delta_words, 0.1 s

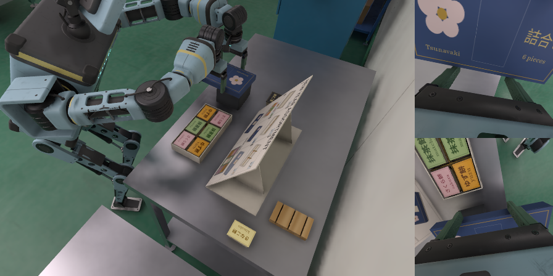R 13 709 805, 0 100 0, -82 0 57, 100. L 101 706 932, 1 100 2, -82 0 57, 100. Base. Camera 1677, 0 80 60, 100 0 0

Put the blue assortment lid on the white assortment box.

R right 1 up 1 away 2 tipaway 1 L left 3 near 6 cw 1 close 1 B494497499
